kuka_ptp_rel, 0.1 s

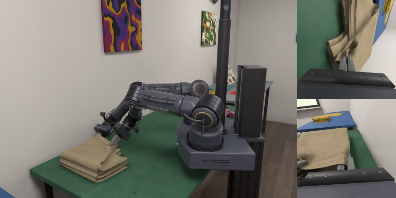R joints -10 92 -62 63 -54 -85 -132, 668 -116 854, 43 82 -38, 88 -47 0, 6. L joints -23 93 31 65 75 -91 -134, 543 -64 852, 54 55 -63, 45 45 77, 3. Torso joints 587. Base. Camera 210 1107 1416, 10 -97 -24, -100 -10 -2

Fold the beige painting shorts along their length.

R: PTP_REL {A1 0.14, A2 0.17, A3 0.04, A4 -0.23, A5 0.05, A6 0.08, A7 -0.03}
R: GRIP(10.6)
L: PTP_REL {A1 0.64, A2 0.59, A3 1.28, A4 -0.09, A5 -1.36, A6 -0.81, A7 -0.22}
L: GRIP(5.5)
SET_torso({t1 1.4})
